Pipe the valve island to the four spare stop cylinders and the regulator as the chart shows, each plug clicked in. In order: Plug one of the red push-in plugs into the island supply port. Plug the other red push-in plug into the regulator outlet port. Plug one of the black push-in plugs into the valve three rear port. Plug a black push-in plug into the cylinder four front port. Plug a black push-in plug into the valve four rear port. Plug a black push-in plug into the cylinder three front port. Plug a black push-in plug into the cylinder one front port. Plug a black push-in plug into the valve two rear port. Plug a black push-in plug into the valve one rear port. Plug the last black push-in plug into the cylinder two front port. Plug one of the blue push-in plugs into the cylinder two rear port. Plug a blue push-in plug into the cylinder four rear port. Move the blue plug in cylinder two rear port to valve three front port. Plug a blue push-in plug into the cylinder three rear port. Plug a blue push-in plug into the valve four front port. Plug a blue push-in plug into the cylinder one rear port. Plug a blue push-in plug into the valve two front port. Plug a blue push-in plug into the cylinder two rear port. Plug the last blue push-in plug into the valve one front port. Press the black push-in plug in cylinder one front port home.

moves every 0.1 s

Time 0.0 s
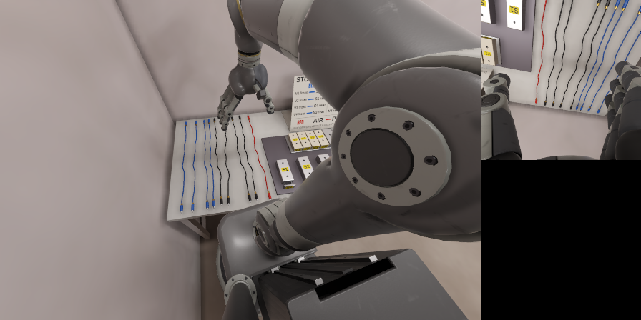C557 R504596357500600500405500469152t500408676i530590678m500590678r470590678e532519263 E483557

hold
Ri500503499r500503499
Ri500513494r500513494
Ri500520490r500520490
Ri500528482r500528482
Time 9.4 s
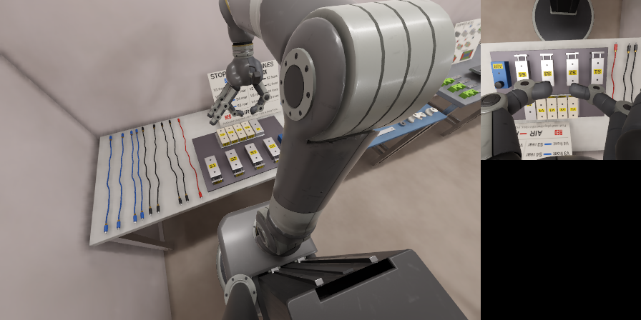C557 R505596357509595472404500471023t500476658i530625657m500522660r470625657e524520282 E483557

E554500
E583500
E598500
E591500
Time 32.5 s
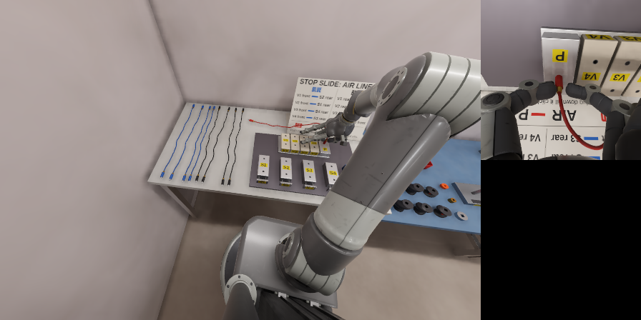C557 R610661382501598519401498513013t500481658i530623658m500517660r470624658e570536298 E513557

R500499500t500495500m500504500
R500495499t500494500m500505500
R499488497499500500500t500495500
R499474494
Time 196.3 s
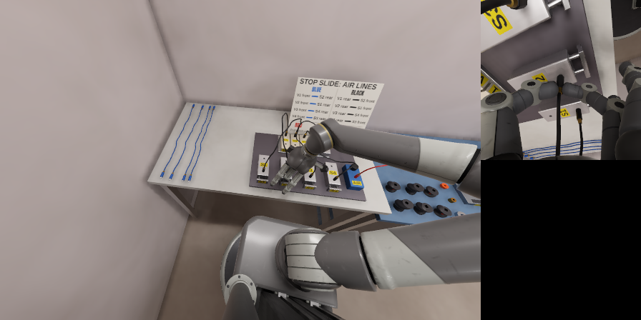C557 R553660335484598509446499416005t500484659i530594676m500512661r470594676e618553256 E513557

R502508498
R502509498
R502509498
R500506500
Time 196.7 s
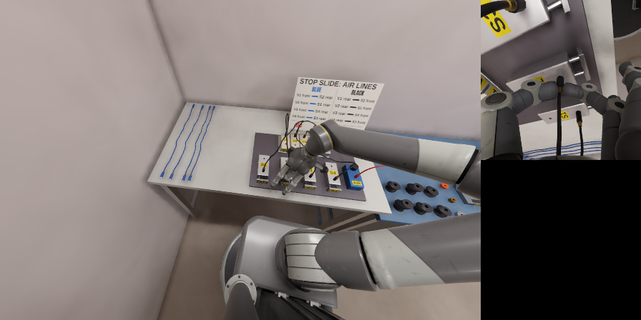C557 R554661335484598509446499416005t500484658i530594676m500512661r470594676e618553256 E513557

hold
hold
R500500501500500500500
hold
hold
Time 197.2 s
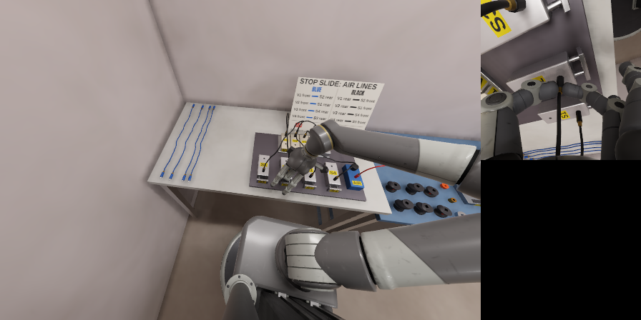C557 R554661335484598509446499416005t500484659i530594676m500512661r470594676e618553255 E513557

hold
R500500500
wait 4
Rt500516490i500506497m500476483r500506497
Rt500507495i500519490m500489492r500519490
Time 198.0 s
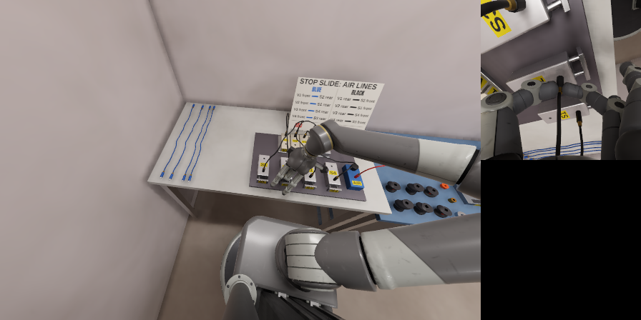C557 R554661335484598509446499416004t500484659i530597675m500512661r470597675e618553255 E513557

Rt500499499i500520489m500502498r500528483
Rt500497499i500520487m500505499r500521486
Rt500496499i500514489m500505499r500514489
Rt500497500i500510491
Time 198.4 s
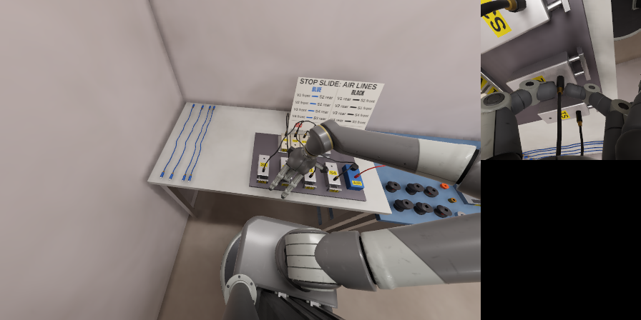C557 R554661335484598509446499416011t500482658i530620661m500516660r470622659e618553255 E513557

Rt500499500m500501500
Rt500498500m500502500
R501496500t500495500i500502499m500505500
R502491499499500500500
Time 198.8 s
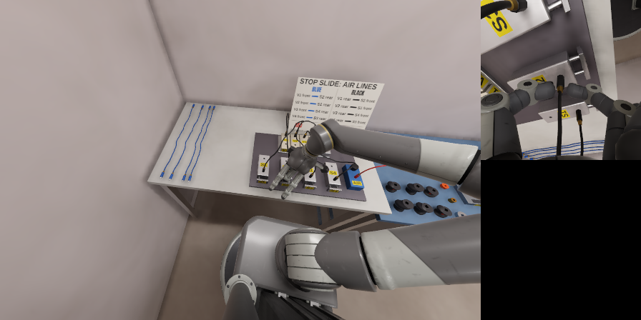C557 R554660334484598509446498416017t500479657i530625656m500519660r470624657e618553255 E513557

R504478497
R505464497
R507454496
R507451496
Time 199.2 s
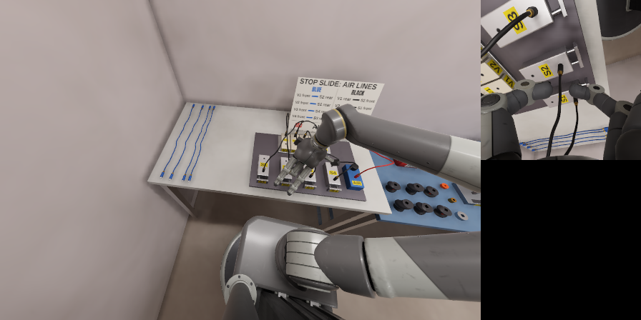C557 R557643333484598508446498416022t500476658i530625657m500522660r470624657e616551246 E513557

R507449496
R507449497
R501449500499502499500
R492451504498505497500
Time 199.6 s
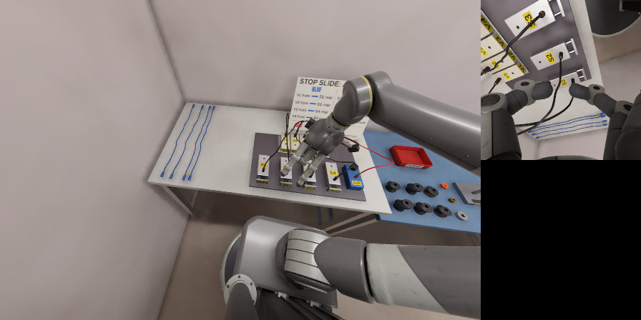C557 R558621332485599509444499417022t500476658i530625657m500522660r470624657e612548238 E513557

R476461509495509496500
R462473514493513495500
R453487515492514496500
R449499512491513499500e460474538
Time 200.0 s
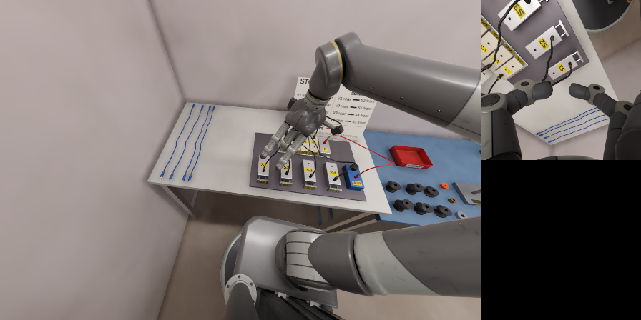C557 R542611337492600500429494430022t500476658i530625657m500522660r470624657e599535250 E513557

R450508508491512502500e462480535
R450512507491511504500e466485533
R453513505492510504500
R457514504493509505500e471492525
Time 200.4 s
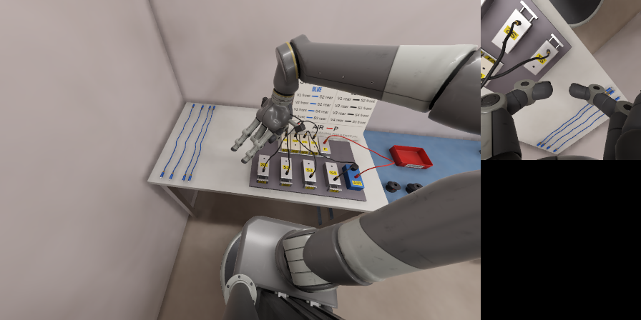C557 R520616339488598488419483444022t500476658i530625657m500522660r470624657e582527265 E513557

R460514503493508505500e474495523
R461514503494508505500
R462515504494508504500e495507531
R463515504494508503500e507515540
